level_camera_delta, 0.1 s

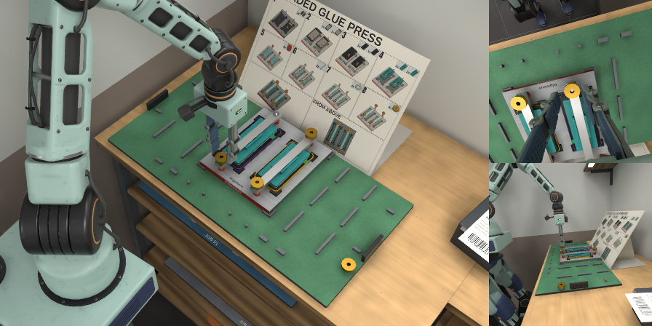R -38 1040 869, 1 100 0, -77 1 64, 39. Base. Camera 1137, 1 78 62, 100 -1 0

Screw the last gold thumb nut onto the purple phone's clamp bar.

R518496484499477500500 B500500500
